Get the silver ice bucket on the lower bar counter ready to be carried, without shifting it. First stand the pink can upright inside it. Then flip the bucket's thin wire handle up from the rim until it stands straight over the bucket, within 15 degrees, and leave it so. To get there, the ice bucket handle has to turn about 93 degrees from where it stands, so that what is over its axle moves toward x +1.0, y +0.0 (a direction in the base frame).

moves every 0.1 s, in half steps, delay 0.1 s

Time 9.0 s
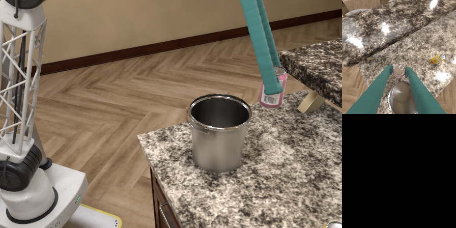C535 R565609445536592488466500406065e402541463

R399482497500502502500
R397494497500502502500
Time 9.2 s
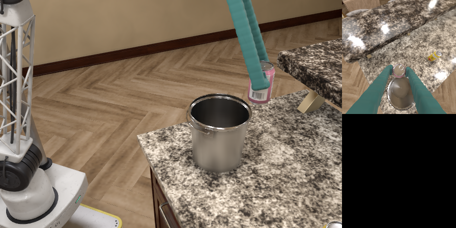C535 R555607444536592487466500406065e391538464

R403502499
R415504497
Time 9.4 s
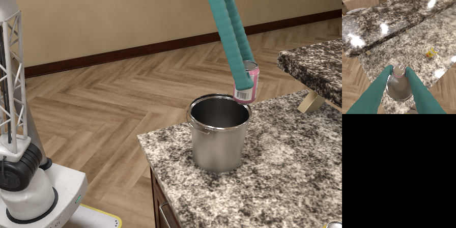C535 R544608444537592487466501406065e380535464

R436504498500502504500
R456502498
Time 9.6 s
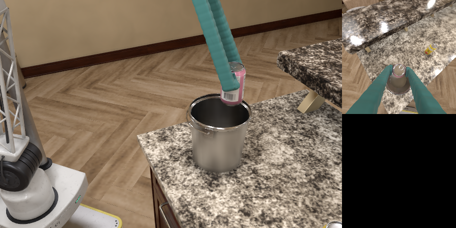C535 R537608444536592487465501406065e372534464

R478502500
hold
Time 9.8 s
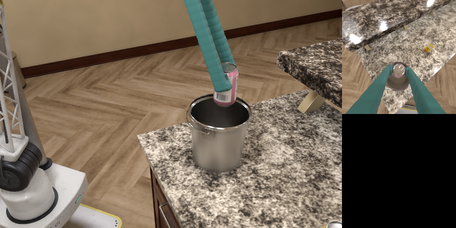C535 R534609444536593487465500406065e370533464

hold
hold
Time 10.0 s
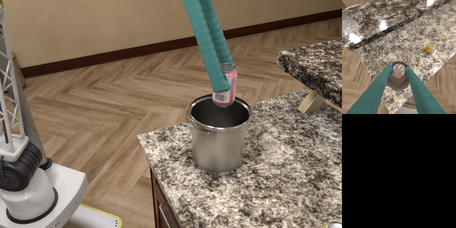C535 R534609444535593487465500406065e371534464

hold
R500518500
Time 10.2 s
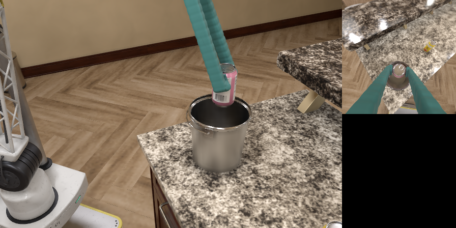C535 R534609444535593487465500406065e371534464

R500540500
R498566500
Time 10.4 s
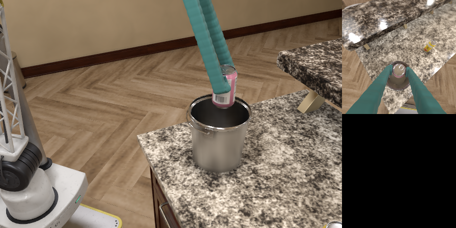C535 R535613444535593487465500406065e370534464

R498580500
R498590500
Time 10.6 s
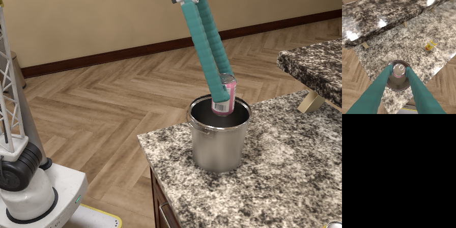C535 R535622444535593487465500406065e369533465

R498592500500498500500
R498592500
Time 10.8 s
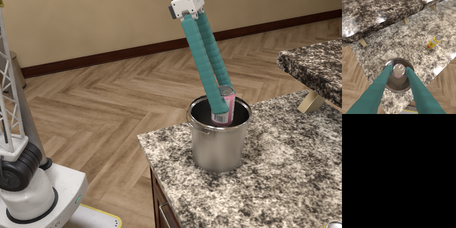C535 R534632444535593487465500406065e368533465

R498592500500500500500
R498592500
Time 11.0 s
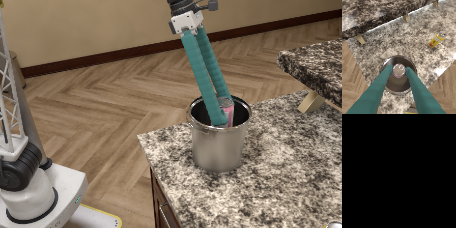C535 R534642444536592487465500406065e369533465

R498588500
R500574500
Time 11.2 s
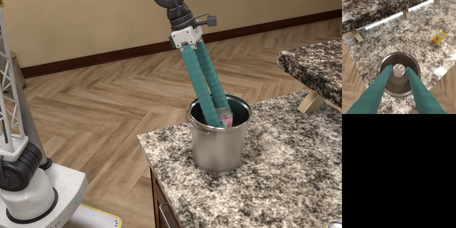C535 R534652444536592486465500406065e370533465

R498556500
R498536500
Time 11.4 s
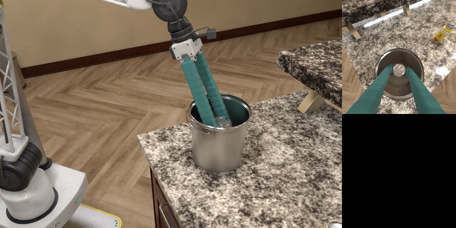C535 R534658444536592486465500406065e371534464

R498522500
R500510500
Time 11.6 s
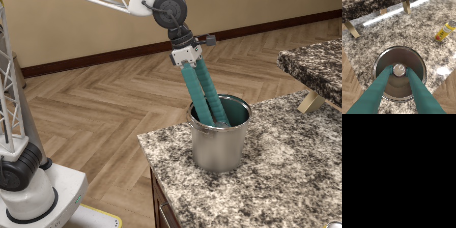C535 R534661444536592487465500406065e372534464

hold
hold
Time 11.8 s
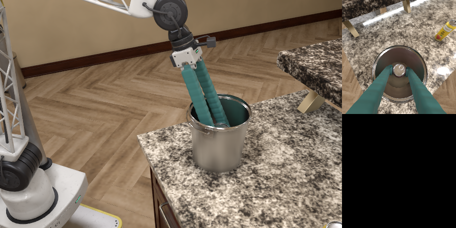C535 R534662444535593487465500406065e372534464

R500500500500500500512
hold
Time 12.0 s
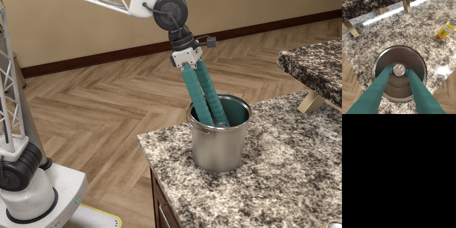C535 R534662444535593487465500406065e372534464

hold
hold
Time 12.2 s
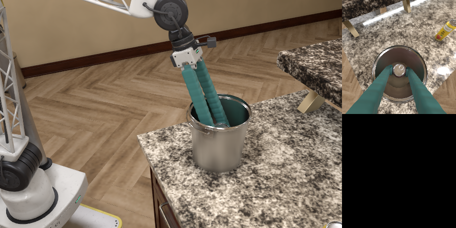C535 R534662444535593487465500406070e372534464

hold
hold
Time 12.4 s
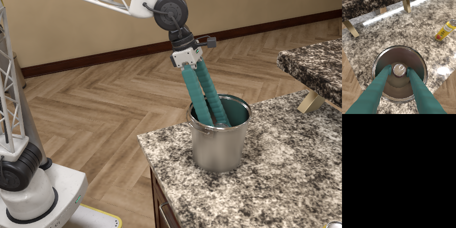C535 R534662444535593487465500406077e372534464

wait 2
R500480500
R500454500
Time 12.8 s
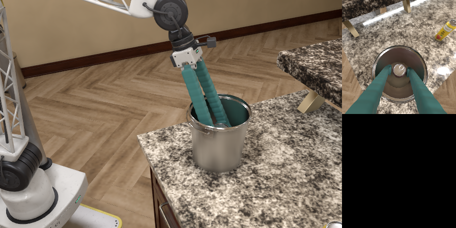C535 R534661444535593487465500406077e372534464

R500426500
R498412500
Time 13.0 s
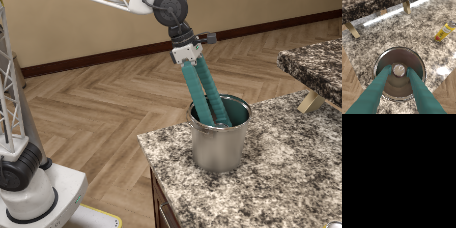C535 R534655444535593487465500406077e370533464

R488402503497504492500
R477402508493508485500
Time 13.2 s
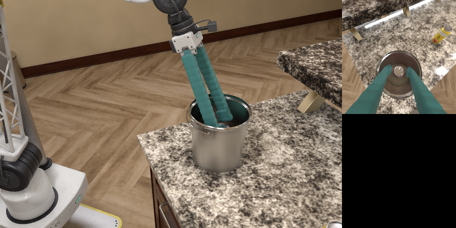C535 R534646444536592487465500406077e367533465

R455408518490516479500
R442428521490522479500
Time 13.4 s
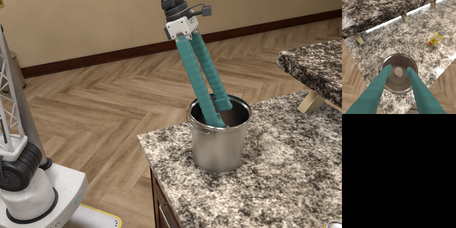C535 R531635445541589482461500408077e356532466

R430446524490526479500
R430466520490526481500
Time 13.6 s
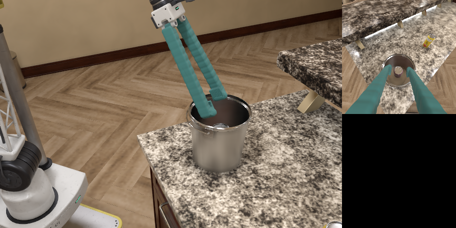C535 R524628448546585475453500412077e344532466

R431482518488526483500
R435494514491526485500
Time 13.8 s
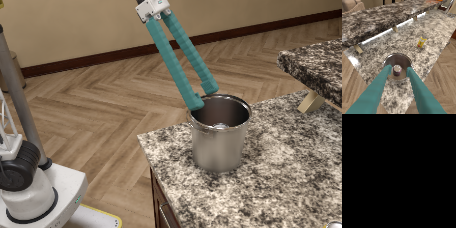C535 R517625450550580467445500416077e336532464

R437506514491528487500
R437514510491528489500
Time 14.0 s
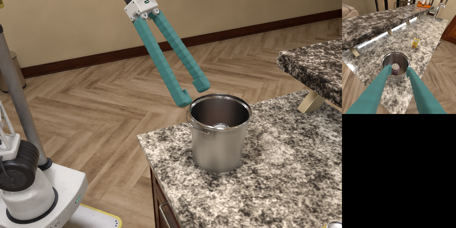C535 R510625452551575459437500422077e332532462

R438526507489530489500
R436536502487532489500
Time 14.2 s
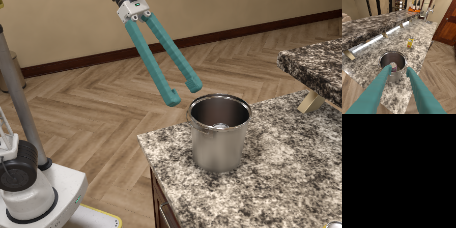C535 R503627453551570450430500429077e331532460

R442548501487530491500
R449558496487530493500
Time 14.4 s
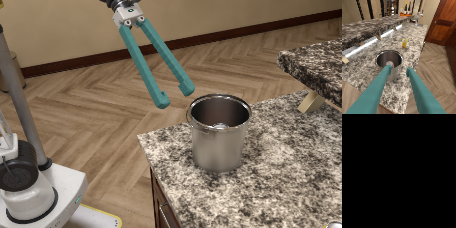C535 R498629453549566443424501435077e332532460

R463564491490526497500
R481562488492520499500
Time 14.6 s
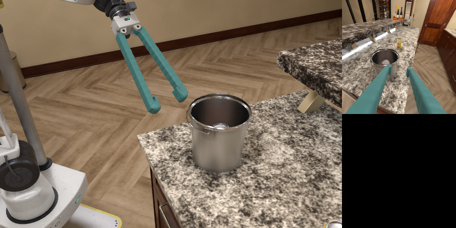C535 R492637453545560434417501444077e341532463

R495552486496514500500
R505540490
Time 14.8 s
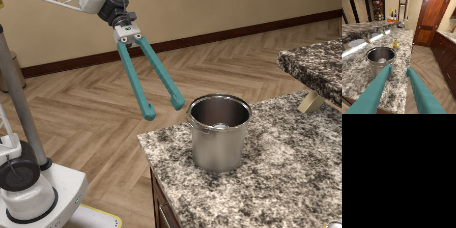C535 R490643452542557429414500449077e346532466

R509528491500504502500
hold
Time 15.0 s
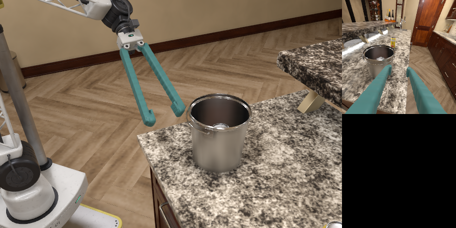C535 R491646451540557428413500451077e349532468

hold
hold
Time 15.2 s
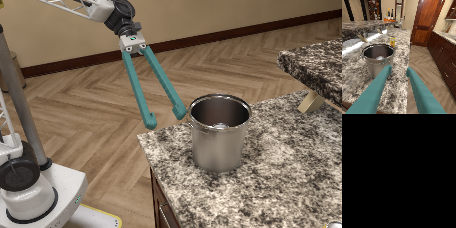C535 R492647450539557428412500452077e350532468

hold
R510496495
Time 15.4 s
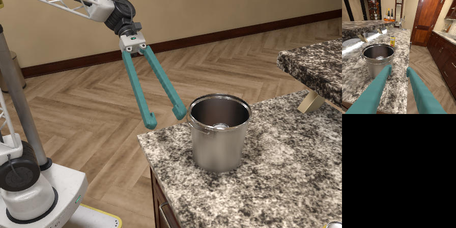C535 R492647450539557428412500452077e349532468

R517492490502502500500
R513486493
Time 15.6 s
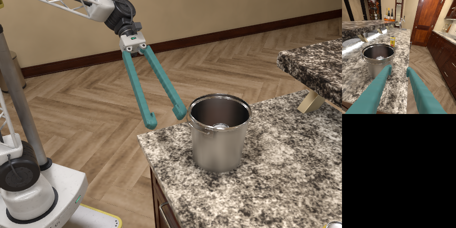C535 R493647450539557428412500452077e350532468

R506478495
R500474498
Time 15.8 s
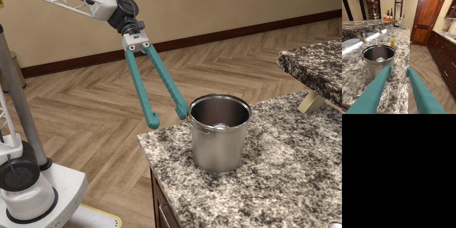C535 R494646449538558428412500453077e350532468

R498474500
R498476500
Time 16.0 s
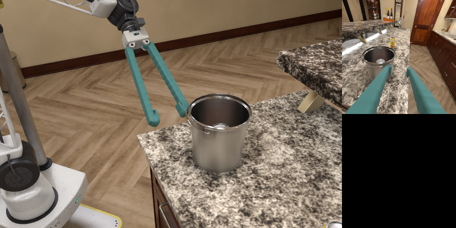C535 R494642449539558428412500452077e349532467

R500478500
R502480500
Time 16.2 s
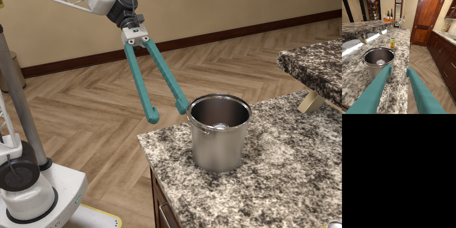C535 R494640449539558428412500452077e348532467

R502480500
R504480498
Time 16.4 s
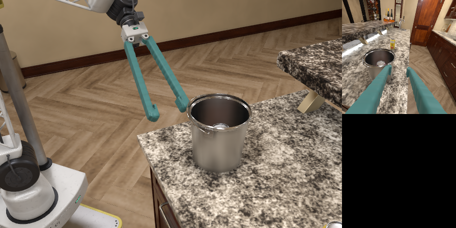C535 R494638449539558428412500452077e347532467

R506480495
R508482495
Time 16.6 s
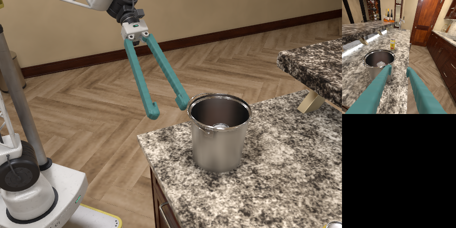C535 R495636449539558428412500452077e347532467

R508482497
R508482497
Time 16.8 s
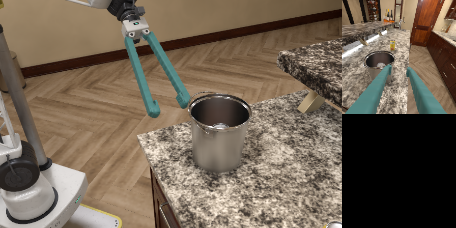C535 R495634448539558428412500452077e347532466

R508482495
R508482495
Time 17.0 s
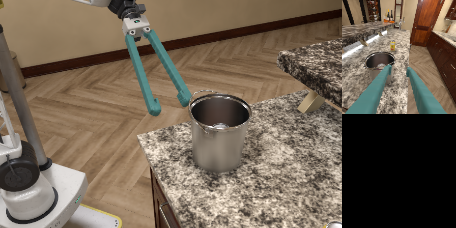C535 R496632448539558428412500452077e347532466

R510482495
R510482495
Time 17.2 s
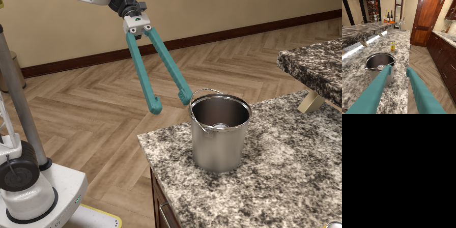C535 R497630448539558428412500452077e347532466

R511484493
R515484493
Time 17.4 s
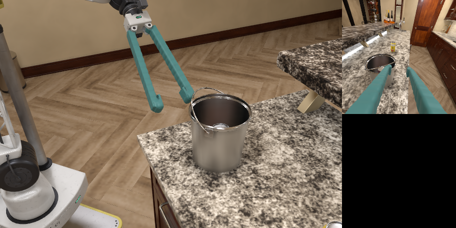C535 R498628447539558428412500452077e347532467

R519486490
R521484490
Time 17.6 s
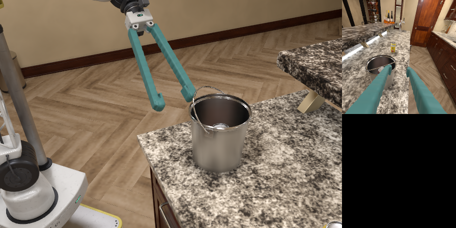C535 R500627446539558428412500453077e348532467

R525478488
R527470488
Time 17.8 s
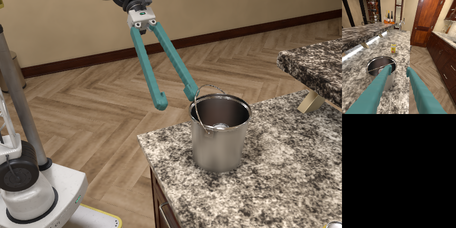C535 R502625445538558428412500453077e349532467

R527466486
R531466485
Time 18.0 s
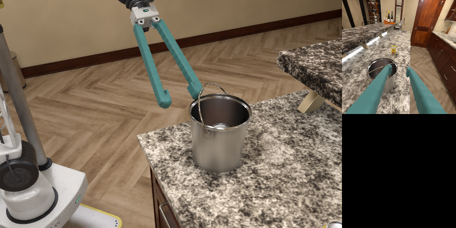C535 R505622444538559429412500453077e350532468

R533468483
R535474483
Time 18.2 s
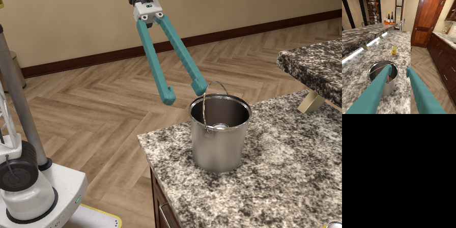C535 R508618442538559429412500453077e352532468

R533478485
R529486487
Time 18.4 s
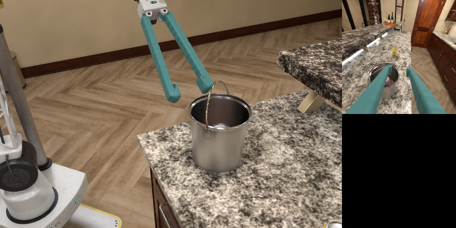C535 R512615440538559429412500453077e354532469

R523490488
R513496493
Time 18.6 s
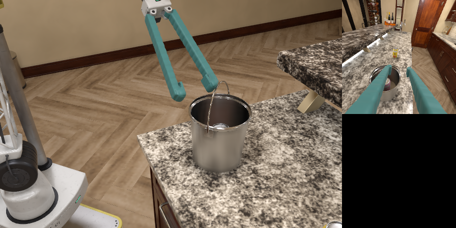C535 R515614439538559429412500453077e356532470

hold
hold
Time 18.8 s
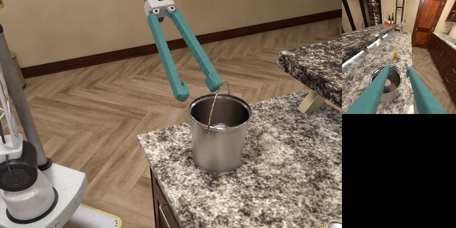C535 R516614438538558428412500453077e356532470

R481494514
R464484529
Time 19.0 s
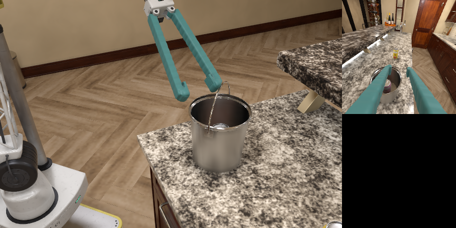C535 R516614439539558428412500453077e355532469

R454462544
R454444552500500500500
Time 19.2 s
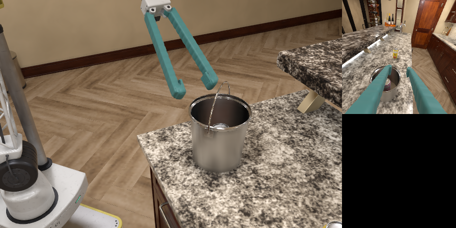C535 R511611442539557428412500452077e352532468

R455428562
R458422564
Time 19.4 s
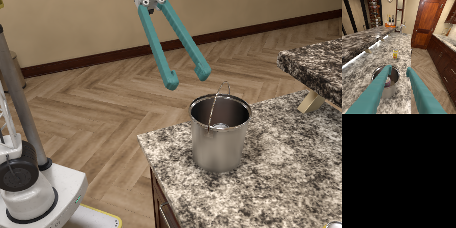C535 R506605448540557428412500452077e349532468

R459426562
R463432556
